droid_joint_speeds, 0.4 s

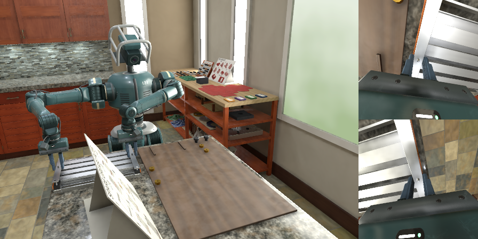R joints 104 67 -109 87 -84 84 21, 478 -424 969, 1 1 -100, -2 -100 -1, 23. L joints 99 -9 -104 60 -74 81 66, 484 -103 968, 0 0 -100, -1 -100 0, 23. Torso joints 401. Base. Camera 1627 -255 1524, -89 31 -33, 34 94 -3

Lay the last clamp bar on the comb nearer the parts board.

[-0.04, -0.01, -0.01, -0.02, 0.00, -0.04, -0.01, 1.00, -0.03, -0.02, -0.02, -0.03, -0.01, -0.02, -0.01, 1.00, -0.001, 0.000, 0.000, 0.000]
